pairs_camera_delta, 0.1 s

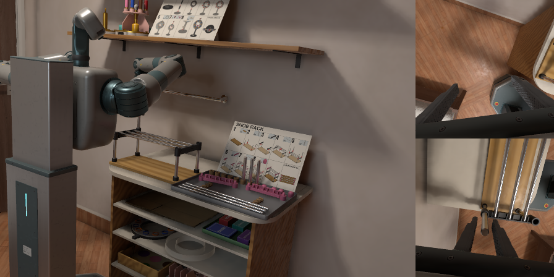R -370 -136 2039, -8 97 22, -54 14 -83, 36. L -730 -166 2013, -9 97 22, 99 11 -11, 128. Base. Camera 602, 8 -97 -22

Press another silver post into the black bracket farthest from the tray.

R: position x=+1 y=-16 z=-3 | L: position x=+0 y=+0 z=+0 | base forward=+0 left=+0 turn_left=+0.0
